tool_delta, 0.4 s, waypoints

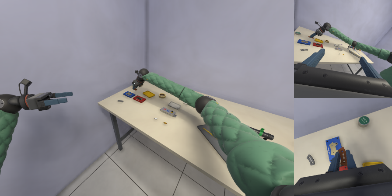R -115 469 901, -43 81 40, 68 0 74, 20. L -389 277 431, 91 7 40, 41 -25 -88, 110. Camera 1353, 0 55 84, 100 0 0

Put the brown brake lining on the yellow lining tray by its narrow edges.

R428582465489500516490 L500500500500500500500
